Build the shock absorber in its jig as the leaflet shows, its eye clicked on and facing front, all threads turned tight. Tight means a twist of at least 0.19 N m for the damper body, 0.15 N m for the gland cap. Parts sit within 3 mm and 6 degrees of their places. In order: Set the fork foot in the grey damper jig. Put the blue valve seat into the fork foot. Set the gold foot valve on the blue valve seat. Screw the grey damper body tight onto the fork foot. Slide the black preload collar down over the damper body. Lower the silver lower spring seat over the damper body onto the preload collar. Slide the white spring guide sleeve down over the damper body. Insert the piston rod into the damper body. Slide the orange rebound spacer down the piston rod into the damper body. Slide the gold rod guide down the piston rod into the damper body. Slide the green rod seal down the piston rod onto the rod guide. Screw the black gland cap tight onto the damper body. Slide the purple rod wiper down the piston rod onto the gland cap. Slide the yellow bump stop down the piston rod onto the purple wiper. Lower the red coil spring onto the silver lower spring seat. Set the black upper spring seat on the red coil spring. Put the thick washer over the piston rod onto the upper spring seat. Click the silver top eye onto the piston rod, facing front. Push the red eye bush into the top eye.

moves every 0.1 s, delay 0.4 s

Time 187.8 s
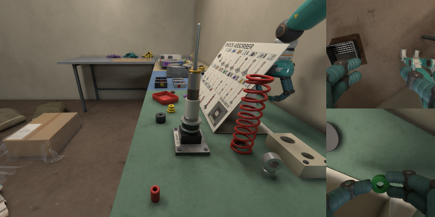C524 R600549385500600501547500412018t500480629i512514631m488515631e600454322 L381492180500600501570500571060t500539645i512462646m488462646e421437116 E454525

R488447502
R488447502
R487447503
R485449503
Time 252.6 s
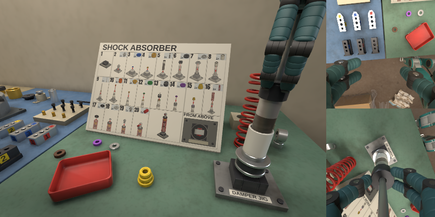C524 R542512304499600500436499423028t500479645i512522646m488524647e594446252 L411492318501600501593500463060t500539645i512462646m488462646e368437257 E522525

R500500500500500500500
hold
hold
hold
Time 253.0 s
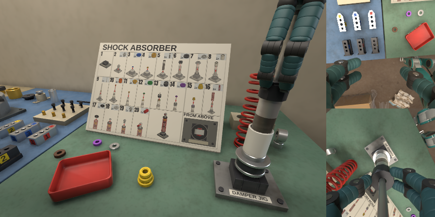C524 R542512304499600500430499429027t500478645i512521646m488524647e594446252 L411492318501600501593500463060t500539645i512462646m488462646e368437257 E522525

hold
R500500500500503500500
R500500500500505500500
hold
hold
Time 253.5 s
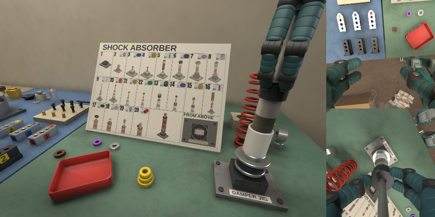C524 R542512304499600499431499428027t500478645i512521646m488524647e594446252 L411492318501600501593500463060t500539645i512462646m488462646e368437257 E522525

R500500500500505499500
R500500500500509499500
R500500500500507500500
hold
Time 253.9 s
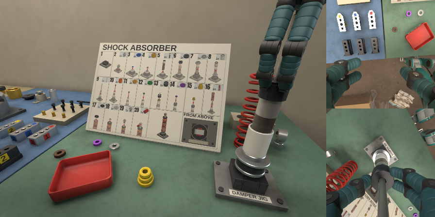C524 R542512304499600499428499431027t500479645i512521646m488524647e594446252 L411492318501600501593500463060t500539645i512462646m488462646e368437257 E522525

hold
R500500500501503500500
R500500500501506500500
hold
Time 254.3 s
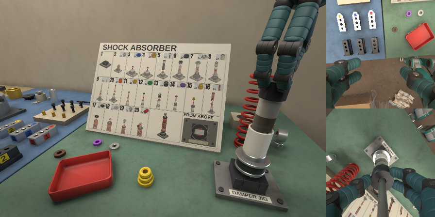C524 R542512304499600499422499437027t500479645i512521646m488524647e594446252 L411492318501600501593500463060t500539645i512462646m488462646e368437257 E522525

hold
Rt500529486i500478491m500475490
Rt500510497i500492498m500491498
Rt500499500i500501500m500501500
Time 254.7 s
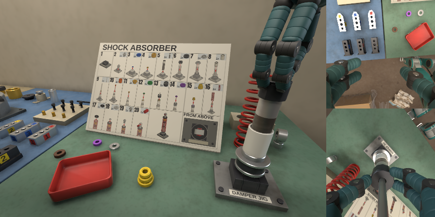C524 R542512304499600500420499441027t500479645i512521646m488524647e594446252 L411492318501600501593500463060t500539645i512462646m488462646e368437257 E522525

Rt500498500i500502500m500502500
Rt500497500i500503500m500503500
Rt500497500i500504500m500503500
Rt500492500i500507500m500506500
Ri500507500m500503500
Rt500495500i500504500
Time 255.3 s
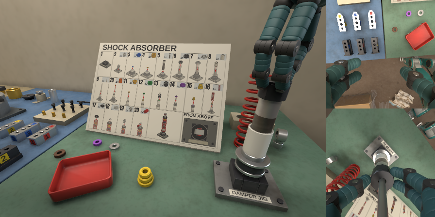C524 R542512304499600500419499441032t500476645i512523646m488527647e594446252 L411492318501600501593500463060t500539645i512462646m488462646e368437257 E522525

hold
hold
hold
Lt500502501i500498501m500498501
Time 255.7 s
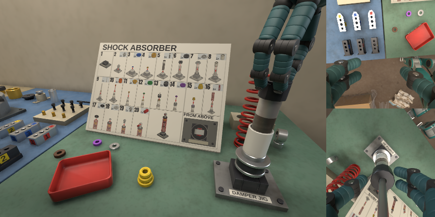C524 R542512304499600500419499441042t500471645i512528646m488531647e594446252 L411492318501600500593500463060t500539645i512462646m488462646e368437257 E522525

Lt500511503i500489503m500489503
Lt500520503i500479503m500479503
Lt500529500i500470500m500470500
Lt500525498i500476498m500476498
Lt500517497i500484497m500484497
Lt500508498
hold
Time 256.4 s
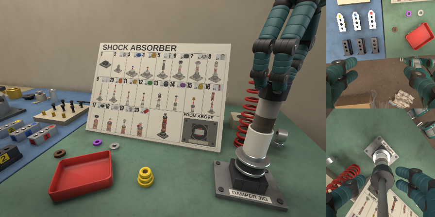C524 R542512304499600500419499441046t500468645i512531646m488531647e594446252 L411492318501600501593500463073t500545647i512456648m488456648e368437257 E522525

hold
hold
hold
hold
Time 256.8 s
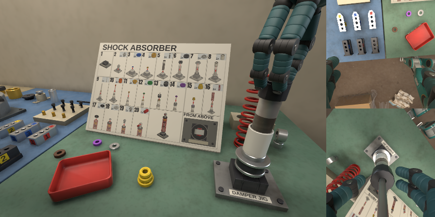C524 R542512304499600500419499441046t500468645i512531646m488531647e594446252 L411492318501600501593500463126t500574646i512428647m488428647e368437257 E522525

Lt500499500
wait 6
R500494500 L503504501500498500500t500492500i500508500m500508500
R500486500 L507510503500496500500t500488500i500512500m500512500
R500475500 L513519506500494500500t500489500i500511500m500511500
R500464500 L519527510500491500500t500491499i500511499m500511499
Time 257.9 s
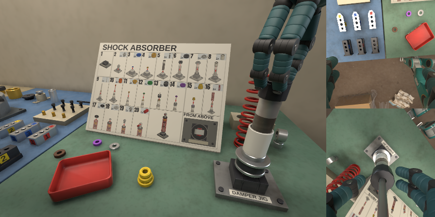C524 R542512304499600500419499441046t500468645i512531646m488531647e594446252 L411492318501600501593500463126t500575646i512427647m488427647e368437257 E522525

R500455501 L525534512500488500500t500493500i500511500m500511500
R501452500 L527538512500486500500t500494500i500511500m500511500
R507456492 L528539512500486500500t500494500i500512500m500512500
R514464483499498500500 L528539513500486500500t500493500i500512496m500512496
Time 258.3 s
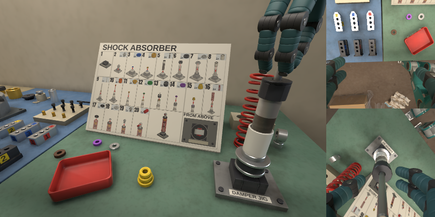C524 R542504304499600500419499441046t500468645i512531646m488531647e594443251 L416498320501600500595500469107t500563646i512439647m488439647e368439260 E522525

R523482472499495500500 L528539513501486500500t500493500i500512492m500512492
R530500464499494500500 L528539513501486500500t500492500i500513485m500513485
R533508461500494500500 L529539513500486500500t500491497i500511488m500511488
R533509461500494500500 L529539513500486500500t500491493i500509492m500509492e519528525
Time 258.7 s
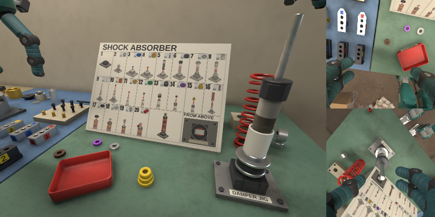C524 R544484302499600500420499441046t500468645i512531646m488531647e593434248 L428515326500600500599500489085t500555646i512453647m488453647e372449273 E522525

R532508461499494500500e528503459 L528539513501486500500t500491490i500503497m500503497e521526523
R532509461499494500500 L526539512501486500500t500487486i500503499m500503499
R532508461499493500500 L521537510500489500500t500489490
R532508461499493500500 L515534507500492500500t500493496i500501500m500501500
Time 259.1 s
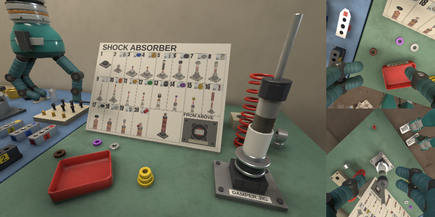C524 R557483286499600500425500434046t500468645i512531646m488531647e606433234 L440532332500600499599500511059t500545644i512469632m488469632e378463287 E522525

R532508462499494500500 L508526503t500499504i500506498m500506498
R532508462499494500500 L503516501t500506504i500501500m500501500
R530508464499494500500 L500507500t500500498
R526507469499495500500
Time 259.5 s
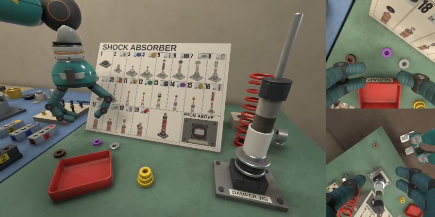C524 R571487269500600500432500427046t500468645i512531646m488531647e618436215 L450548337500600499596500529041t500530630i512472631m488472631e388475296 E522525

R518505478500497500500 Lt500496496
R511503487500498500500 Li500499500m500499500
R505501494 Lt500498500
Lt500499500
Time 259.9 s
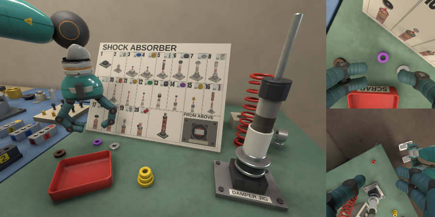C524 R585491253499600499439499421046t500468645i512531646m488531647e624439193 L452555337500600500595500531041t500532632i512474631m488474630e390479297 E522525

Lt500499500
hold
L500501501
L502503502t500497499i500503499m500503499
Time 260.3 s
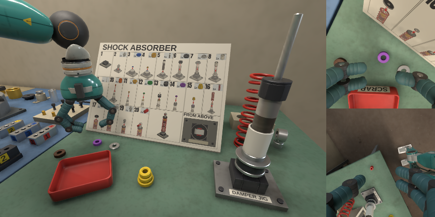C524 R589492248499600500441499419046t500468645i512531646m488531647e624441183 L452555337500600500595500531038t500529630i512473631m488473631e390479297 E522525

L503507504t500498500i500502500m500502500
L503515505t500496499i500504499m500504499
L503522505t500501500i500500501m500500501
L502525503t500501500
L501524502501500499500i500499500m500499500
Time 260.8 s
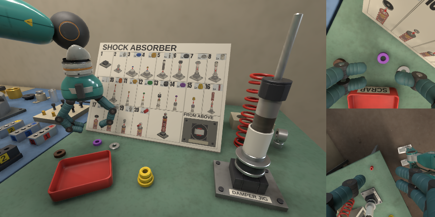C524 R589492248499600499441499419046t500468645i512531646m488531647e624441183 L452555337500600500595500531037t500528629i512473630m488473630e391480297 E522525

L500519500
L500512499
L500505500t500499500
hold
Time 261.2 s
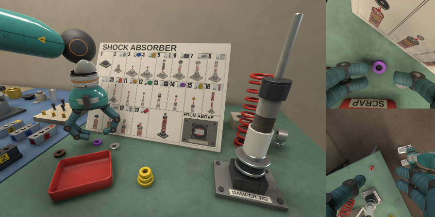C524 R589492248499600499441499419046t500468645i512531646m488531647e624441183 L453563339500600500595500531034t500526629i512475631m488475631e393485298 E522525

Li500500501m500500501
hold
Lt500496501i500503501m500503501
Lt500495501i500504501m500504501
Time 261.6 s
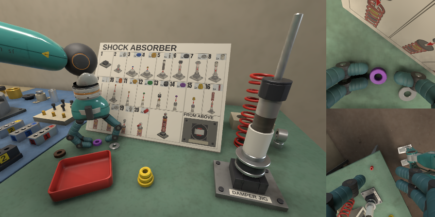C524 R589492248499600499441499419046t500468645i512531646m488531647e624441183 L453569340500600501595499531034t500526629i512475630m488475630e394488298 E522525

L500501500t500496500i500505500m500505500
L500501500t500497500i500505500m500505500
L500500500t500498500i500505500m500505500
Lt500498500i500505500m500505500
Lt500497500i500505500m500505500
L500501500t500497500i500505500m500505500
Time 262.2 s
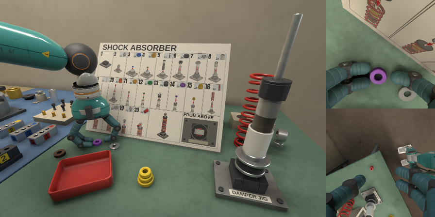C524 R589492248499600499441499419046t500468645i512531646m488531647e624441183 L453569340500600501595499531028t500522630i512478630m488478630e394488298 E522525

Lt500501500i500505500m500500501
Li500505500m500499500
Lt500498499i500500499m500501499
Lt500495498i500500499m500503499
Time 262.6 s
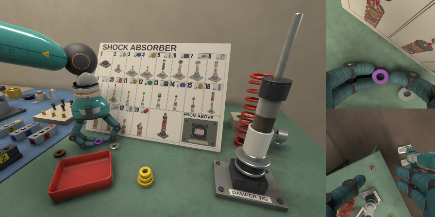C524 R589492248499600499441499419046t500468645i512531646m488531647e624441183 L453569340501600500595499531019t500520630i512484630m488484630e394487298 E522525

Li500501499
hold
Lt500497499
Lm500503499
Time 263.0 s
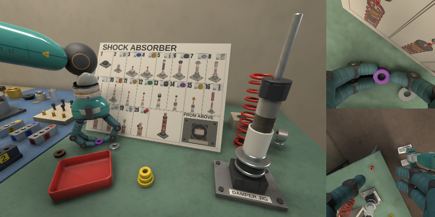C524 R589492248499600499441499419046t500468645i512531646m488531647e624441183 L453569340501600501595499531018t500521630i512487631m488485630e394487298 E522525

Lt500496499i500503499m500504499
L500500500
L500495500
L501487500
L506474498
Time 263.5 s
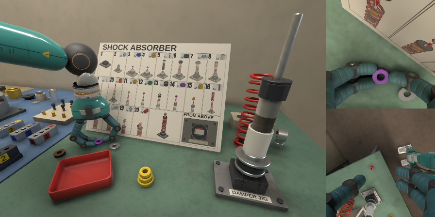C524 R589492248499600499441499419046t500468645i512531646m488531647e624441183 L453569340500600500595499531016t500519629i512487630m488485630e394487298 E522525

L512464495500502500500
L522461492500504500500
L530461489500505500500
L534462487499506500500
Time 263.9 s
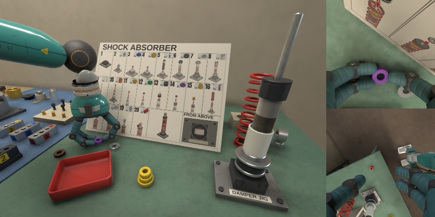C524 R589492248499600499441499419046t500468645i512531646m488531647e624441183 L454566339501600500595499531015t500519630i512487630m488485631e394486298 E522525

L534462486499507500500
L534462486500506500500
L534462487500506500500
L534462487499506500500
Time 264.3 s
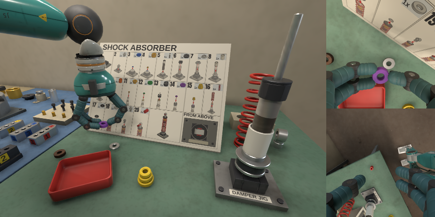C524 R589492248499600499441499419046t500468645i512531646m488531647e624441183 L462550336501600501597499526015t500519630i512487630m488486631e396480301 E522525

L534462486499506500500
L534462486500506500500
L534462487500506500500
L534462487499506500500
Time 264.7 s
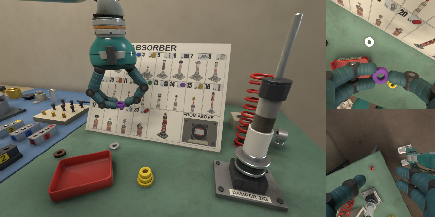C524 R589492248499600499441499419046t500468645i512531646m488531647e624441183 L477533330501600501599499517015t500519630i512487630m488486631e405476306 E522525

L534463487499506500500e534474506
L534463487500506500500e533468503
L534462486500506500500e533465500
L534462486500506500500e534466497
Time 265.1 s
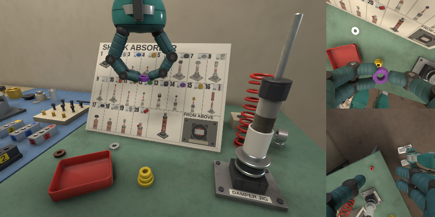C524 R589492248499600499441499419046t500468645i512531646m488531647e624441183 L492516324500600500600500507015t500519630i512487630m488486631e418470311 E522525

L534462487500506500500e534466494
L535463486500507499500e535468492
L537468485499506499500e536469489
L541482484499506500500e539476487
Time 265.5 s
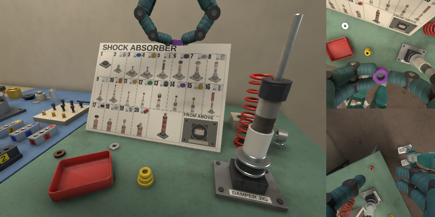C524 R589492248499600499441499419046t500468645i512531646m488531647e624441183 L507500318500600500600500498015t500519630i512487630m488486631e433457312 E522525

L544497483500506500500
L541511483500506500500
L535516485500505499500
L522517491
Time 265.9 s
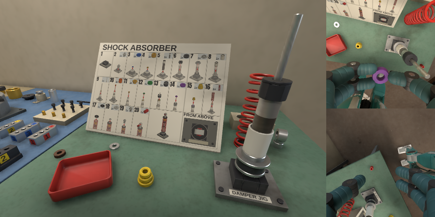C524 R589492248499600499441499419046t500468645i512531646m488531647e624441184 L522484311500600499599500489015t500519630i512487630m488486631e449443309 E522525

L509514496
L502508499500501500500
hold
hold
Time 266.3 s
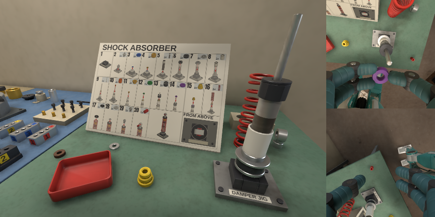C524 R589492248499600499441499419046t500468645i512531646m488531647e624441183 L540486304500600499598500480015t500519630i512487630m488486631e466442304 E522525

hold
L500500502499499498500
L500501503498499496500
L499502504497500495500
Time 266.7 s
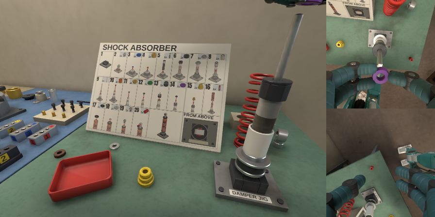C524 R589492248499600499441499419046t500468645i512531646m488531647e624441183 L542490303500600499598500479015t500519630i512487630m488486631e468444304 E522525

L499502504497500494500
L499503503497500495500
L500505503
L501506501
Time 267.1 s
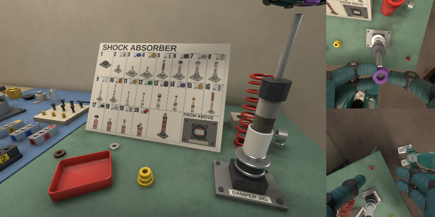C524 R589492248499600499441499419046t500468645i512531646m488531647e624441183 L543490304504600498598496480015t500519630i512487630m488486631e467445305 E522525

L501506500
L500506500
L500505500
L500503500
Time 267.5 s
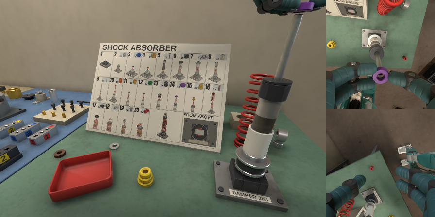C524 R589492248499600499441499419046t500468645i512531646m488531647e624441183 L542492305509599494597490480015t500519630i512487630m488486631e463447307 E522525

hold
hold
hold
L500503500501500501500
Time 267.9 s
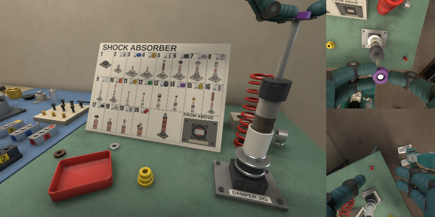C524 R589492248499600499441499419046t500468645i512531646m488531647e624441183 L543494305509599494597490480015t500519630i512487630m488486631e463449307 E522525

L500507500501500502500
L500510499502501504500t500497498i500501499m500504498
L499511500503501505500
L500511500503500504500
L500513500503500504500m500503498
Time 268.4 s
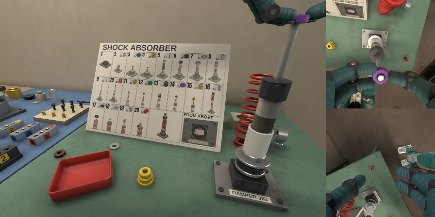C524 R589492248499600499441499419046t500468645i512531646m488531647e624441183 L543495305508600495597491480015t500519630i512487630m488486631e463449307 E522525

L499517500
L499519500
L500522500
L500522500
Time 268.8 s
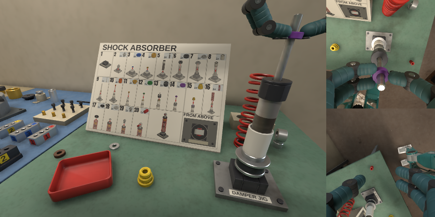C524 R589492248499600499441499419046t500468645i512531646m488531647e624441183 L542500305502600499598498479015t500519629i512487630m488486630e466450306 E522525

L499517500
L500510500
hold
L500502500
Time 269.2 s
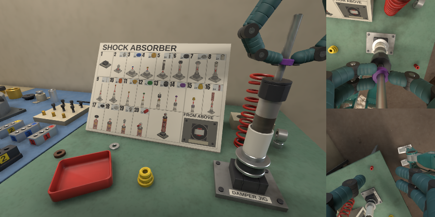C524 R589492248499600499441499419046t500468645i512531646m488531647e624441183 L542509305500600500598500479015t500519629i512487630m488486630e467453307 E522525

hold
hold
L500499500t500498499i500501500m500502499
L500497500t500499500m500501500
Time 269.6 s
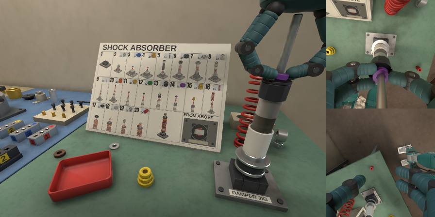C524 R589492248499600499441499419046t500468645i512531646m488531647e624441183 L542513305500600500598500479015t500519629i512487630m488486630e467456307 E522525

L500496500t500501500i500499500m500499500
L499496500t500502500i500498500m500498500
L500495500t500503500i500496500m500496500
L500494500t500504500i500495500m500495500
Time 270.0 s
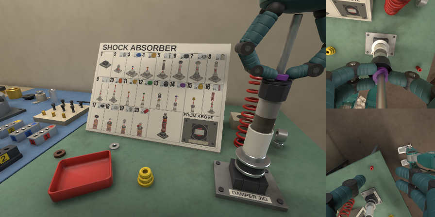C524 R589492248499600499441499419046t500468645i512531646m488531647e624441183 L542513305500600500598500479016t500519629i512487630m488486630e467456307 E522525

L500493500t500507500i500489500m500491500
L500493500m500492500
L500495500
hold
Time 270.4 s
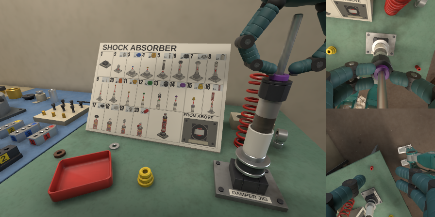C524 R589492248499600499441499419046t500468645i512531646m488531647e624441183 L542511305500600500598500479021t500522630i512484630m488483630e467455307 E522525

hold
Lt500499500
Lt500499500i500499501m500499501
Lt500505506i500494506m500494506
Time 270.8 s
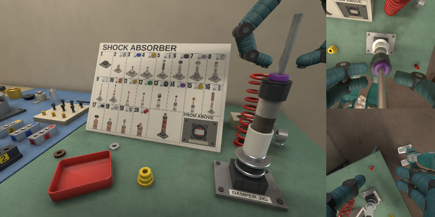C524 R589492248499600499441499419046t500468645i512531646m488531647e624441183 L542509305500600500598500479036t500528630i512475630m488475630e466454307 E522525

Lt500519515i500480515m500480515
Lt500535516i500463516m500464516
Lt500536510i500460509m500460509
Lt500529502i500473502
Li500487499m500487499
hold
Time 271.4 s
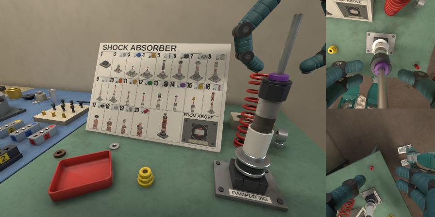C524 R589492248499600499441499419046t500468645i512531646m488531647e624441183 L542508305500600500598500479061t500539641i512461641m488461641e466454307 E522525

Lt500502499m500499500
L500499500t500496500i500504500m500504500
L500493500t500488500i500512500m500512500
L500485501
L500471501t500490499i500510499m500510499
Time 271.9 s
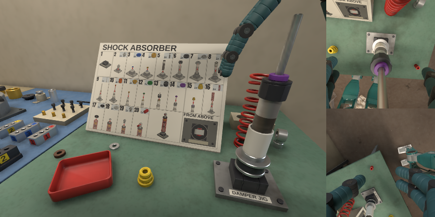C524 R589492248499600499441499419046t500468645i512531646m488531647e624441183 L542509305500600500598500479126t500574646i512426647m488426647e466454307 E522525

L500459500t500493499i500510499m500511499
R500500500 L498450500t500495500i500511500m500511500
L493449501t500495500i500512500m500512500
L477457502500503500500t500494500i500513500m500513500
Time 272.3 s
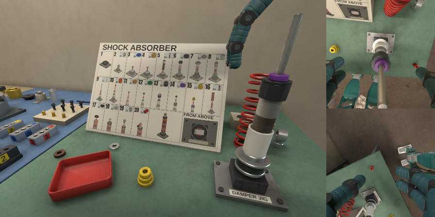C524 R589492248499600499441499419046t500468645i512531646m488531647e624441183 L542504305500600500598500479109t500563646i512437647m488438647e467452307 E522525

L461469502500505501500t500493500i500512500m500512500
L451486503500506501500t500492500i500512500m500512500
L449502503500506500500t500491500i500512500m500512500
L456522502500506500500t500491500i500512500m500511500e454511510
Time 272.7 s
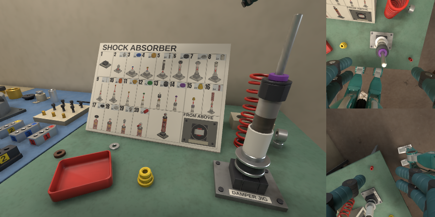C524 R589492248499600499441499419046t500468645i512531646m488531647e624441183 L539483306500600500598500478089t500556646i512450647m488451647e466442304 E522525

L467538501500506500500t500491500i500505500m500505500e463517508
L475548501500506501500t500491500i500505500m500504500
L478551500499506501500t500489500
L479552500499506500500t500499500
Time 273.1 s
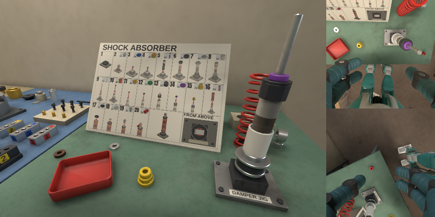C524 R589492248499600499441499419046t500468645i512531646m488531647e624441183 L519479307501600500595500469065t500547646i512465647m488465647e448439308 E522525

L479551501500506500500t500496499i500505499m500505499
L479551501500506500500t500498500i500501500m500501500
L480551500500506500500t500495500i500502500m500502500
L480552500500506500500t500497500i500498500m500498500e480522499
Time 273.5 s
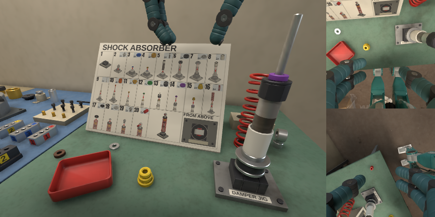C524 R589492248499600499441499419046t500468645i512531646m488531647e624441183 L508500307500600500592500461048t500535646i512471647m488470647e434449311 E522525

L480551501500505500500i500501500m500501500
L483548500500505500500t500498500i500498500m500499500
L487543500500504500500
L492532500
